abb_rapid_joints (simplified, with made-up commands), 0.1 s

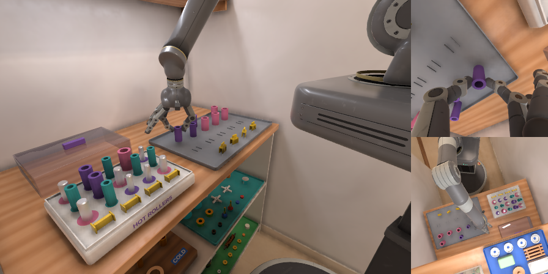R joints -12 49 17 99 -48 35 -21, 618 230 83, 18 -3 -98, 37 93 4, 24, tips 0 -26 175, 30 116 164, 0 21 177, -30 116 164. Torso joints 860. Base. Camera -97 494 392, 79 -44 -43, -49 -87 -2
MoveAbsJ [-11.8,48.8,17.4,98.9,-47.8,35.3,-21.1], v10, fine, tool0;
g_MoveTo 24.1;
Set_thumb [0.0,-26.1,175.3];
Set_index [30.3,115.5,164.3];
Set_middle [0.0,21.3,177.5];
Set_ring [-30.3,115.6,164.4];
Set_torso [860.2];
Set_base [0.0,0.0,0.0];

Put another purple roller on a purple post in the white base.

MoveAbsJ [-14.4,45.8,18.3,100.1,-47.1,37.9,-19.9], v300, fine, tool0;
g_MoveTo 9.5;
Set_thumb [0.0,-13.5,171.2];
Set_index [30.3,107.5,169.8];
Set_middle [0.0,1.7,170.3];
Set_ring [-30.3,107.6,169.9];
Set_base [0.2,0.0,0.0];
